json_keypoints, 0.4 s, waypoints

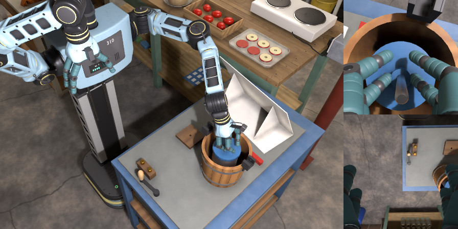R 372 -176 592, 0 0 -100, 0 100 0, 112, tips 19 -66 131, 19 66 131, -19 66 131, -19 -66 131. L 674 183 210, 39 10 -91, 26 -97 1, 20, tips 18 18 131, 19 -18 131, -19 -20 132, -19 20 132. Base. Camera 1019 -422 1199, -48 42 -77, 66 75 0
{"right": {"points": [372.1, -176.0, 712.5, 371.9, -241.6, 592.4, 371.9, -109.9, 592.6], "thumb": [18.6, -65.8, 131.2], "index": [18.6, 65.7, 131.2], "middle": [-18.6, 65.7, 131.2], "ring": [-18.6, -65.7, 131.2]}, "left": {"points": [627.1, 171.2, 319.8, 679.4, 164.1, 210.3, 669.2, 202.3, 210.1], "thumb": [18.1, 18.1, 131.2], "index": [18.6, -17.6, 131.0], "middle": [-18.6, -19.6, 131.6], "ring": [-18.6, 19.8, 131.5]}, "base": [0.0, 0.0, 0.000]}

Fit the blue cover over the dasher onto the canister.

{"right": {"points": [371.9, -176.1, 712.4, 371.9, -241.7, 592.3, 371.9, -110.0, 592.6]}, "left": {"points": [626.8, 171.4, 319.3, 681.8, 153.9, 209.7, 666.1, 212.9, 209.4], "thumb": [19.1, 29.1, 131.2], "index": [18.6, -28.6, 131.0], "middle": [-18.6, -9.4, 124.5], "ring": [-18.6, 8.8, 124.5]}, "base": [-0.1, 0.0, 0.000]}
